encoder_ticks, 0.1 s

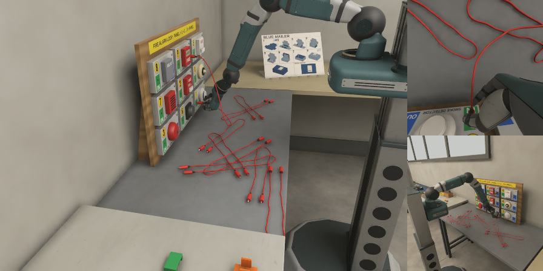R joints 10 70 87 -16 -148, 711 -140 879, 83 -46 -31, -8 45 -89, 10, tips 16 29 124, 15 66 126, 7 43 73. Torso joints 796. Base. Camera 155 1236 1442, 34 -83 -45, -93 -36 -4
2156,2840,3042,1871,367,10,16,29,124,15,66,126,7,43,73,796,0,0,2048

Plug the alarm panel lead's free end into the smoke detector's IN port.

2155,2841,3041,1871,368,4,16,33,125,16,60,126,6,44,74,796,0,0,2048
